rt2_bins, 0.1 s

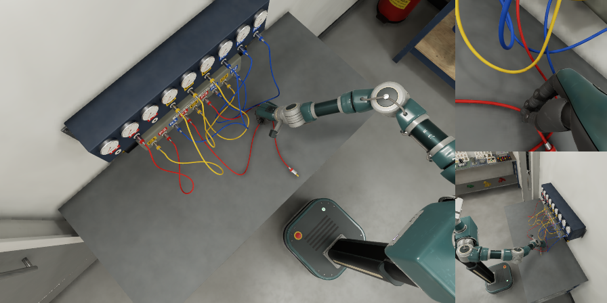R 671 -36 26, -1 10 -99, 99 12 0, 0, tips 13 40 125, 21 45 124, 6 49 125, -10 41 59, -21 40 53. Base. Camera 457 364 1322, 16 -15 -97, -69 -72 0

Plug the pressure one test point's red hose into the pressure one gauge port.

0 119 139 134 128 128 128 255 128 128 128 128 128 128 128 128 128 128 128 128 128 128 127 128 128 128
